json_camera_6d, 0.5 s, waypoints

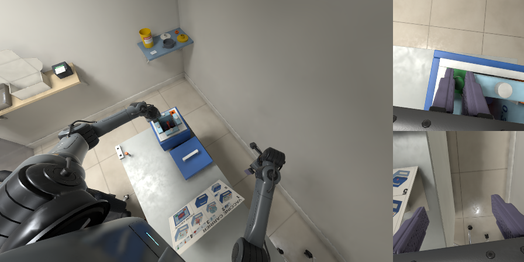R 315 193 772, -2 40 92, 78 -57 26, 94. L -301 -94 999, -21 4 98, 87 -44 20, 17. Base. Camera 1071, 0 -42 -91
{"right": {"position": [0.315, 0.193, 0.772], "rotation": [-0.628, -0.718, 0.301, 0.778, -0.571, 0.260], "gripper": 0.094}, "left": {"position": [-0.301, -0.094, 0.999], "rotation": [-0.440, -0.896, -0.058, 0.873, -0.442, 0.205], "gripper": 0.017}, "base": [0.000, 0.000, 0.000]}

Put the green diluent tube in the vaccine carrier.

{"right": {"position": [0.315, 0.193, 0.772], "rotation": [-0.628, -0.718, 0.301, 0.778, -0.571, 0.260], "gripper": 0.094}, "left": {"position": [-0.300, -0.090, 1.008], "rotation": [-0.440, -0.896, -0.059, 0.873, -0.442, 0.205], "gripper": 0.032}, "base": [0.000, 0.000, 0.000]}
